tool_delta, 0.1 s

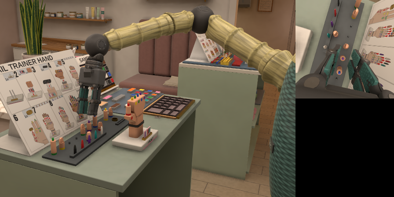R -207 388 1075, -12 94 -32, -92 1 39, 30. Camera 481, 1 30 95, 100 -2 0

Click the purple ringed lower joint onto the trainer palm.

R497501510499500500500
